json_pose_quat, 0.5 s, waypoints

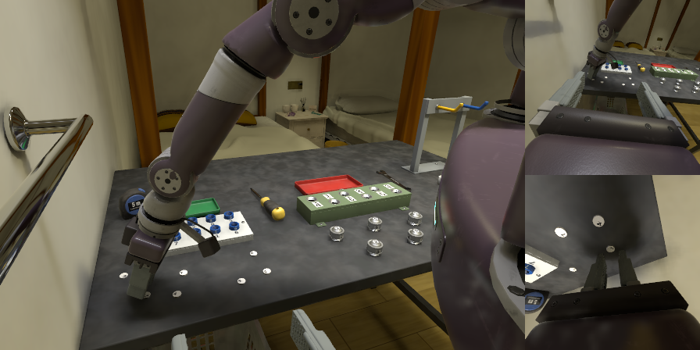R 557 75 30, 32 17 -93, -48 88 -1, 25. L 264 182 179, 79 -61 -7, -62 -78 -8, 94. Camera 151 339 411, 49 -79 -38, -85 -53 0
{"right": {"position": [0.557, 0.075, 0.030], "rotation": [0.180, -0.241, 0.953, 0.043], "gripper": 0.025}, "left": {"position": [0.264, 0.182, 0.179], "rotation": [0.195, 0.681, -0.267, 0.654], "gripper": 0.094}}

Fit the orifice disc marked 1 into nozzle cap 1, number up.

{"right": {"position": [0.561, 0.075, 0.022]}, "left": {"rotation": [0.194, 0.681, -0.268, 0.654]}}
